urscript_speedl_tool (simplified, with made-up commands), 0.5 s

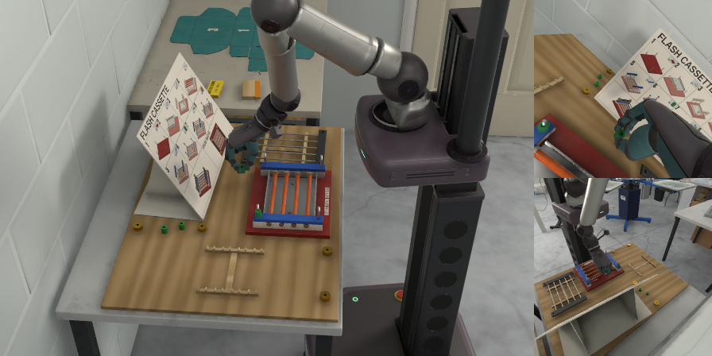R -82 1219 1551, 0 100 0, -100 0 -2, 5, tips 15 37 124, 25 56 126, 6 57 125, -10 43 56, -22 42 51. Base. Camera 1345, -1 63 78, 100 1 0

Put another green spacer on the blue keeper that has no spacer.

speedl(in_tool([-0.144, -0.089, 0.002, 0.01, -0.01, 0.17]), a=5)
rq_move(255)
set_thumb([0.000, 0.000, 0.000])
set_index([0.000, 0.000, 0.000])
set_middle([0.000, 0.000, 0.000])
set_ring([0.000, 0.000, 0.000])
set_little([0.000, 0.000, 0.000])
set_base([0.000, 0.000, 0.000])
